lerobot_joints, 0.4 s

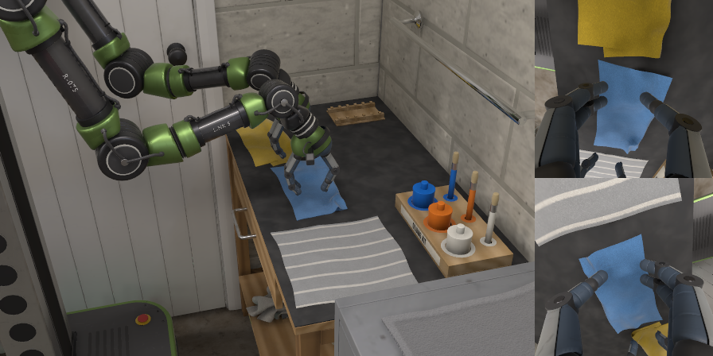R joints -6 13 91 -13 -67 -160, 611 -185 866, -1 0 -100, -98 22 1, 44, tips 0 -31 145, 12 30 146, -12 30 147. L joints -27 22 78 -22 -68 -145, 615 -4 868, -2 0 -100, 99 11 -2, 44, tips 0 31 145, 12 -30 147, -12 -30 146. Torso joints 658. Base. Camera 279 -1359 1649, 16 83 -53, 97 -22 -5
{"right_j1.pos": -6.3, "right_j2.pos": 13.5, "right_j3.pos": 90.8, "right_j4.pos": -12.8, "right_j5.pos": -67.0, "right_j6.pos": -160.2, "right_grip.pos": 35, "right_thumb_x.pos": 0.0, "right_thumb_y.pos": -31.3, "right_thumb_z.pos": 145.2, "right_index_x.pos": 11.5, "right_index_y.pos": 30.0, "right_index_z.pos": 146.3, "right_middle_x.pos": -11.5, "right_middle_y.pos": 30.0, "right_middle_z.pos": 146.5, "left_j1.pos": -26.5, "left_j2.pos": 22.3, "left_j3.pos": 78.3, "left_j4.pos": -21.9, "left_j5.pos": -67.7, "left_j6.pos": -145.0, "left_grip.pos": 35, "left_thumb_x.pos": 0.0, "left_thumb_y.pos": 31.1, "left_thumb_z.pos": 145.5, "left_index_x.pos": 11.5, "left_index_y.pos": -29.8, "left_index_z.pos": 146.6, "left_middle_x.pos": -11.5, "left_middle_y.pos": -30.3, "left_middle_z.pos": 146.3, "t1.pos": 658.3, "forward.pos": 0.0, "left.pos": 0.0, "turn_left.pos": 0.0}

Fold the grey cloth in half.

{"right_j1.pos": -1.2, "right_j2.pos": 12.0, "right_j3.pos": 91.8, "right_j4.pos": -11.1, "right_j5.pos": -66.4, "right_j6.pos": -163.6, "right_grip.pos": 35, "right_thumb_x.pos": 0.0, "right_thumb_y.pos": -30.6, "right_thumb_z.pos": 145.2, "right_index_x.pos": 11.5, "right_index_y.pos": 30.2, "right_index_z.pos": 146.5, "right_middle_x.pos": -11.5, "right_middle_y.pos": 30.6, "right_middle_z.pos": 146.7, "left_j1.pos": -30.5, "left_j2.pos": 24.1, "left_j3.pos": 74.6, "left_j4.pos": -22.8, "left_j5.pos": -66.5, "left_j6.pos": -142.3, "left_grip.pos": 35, "left_thumb_x.pos": 0.0, "left_thumb_y.pos": 31.0, "left_thumb_z.pos": 145.8, "left_index_x.pos": 11.5, "left_index_y.pos": -30.3, "left_index_z.pos": 146.4, "left_middle_x.pos": -11.5, "left_middle_y.pos": -30.4, "left_middle_z.pos": 146.2, "t1.pos": 658.3, "forward.pos": -0.1, "left.pos": 0.0, "turn_left.pos": 0.0}
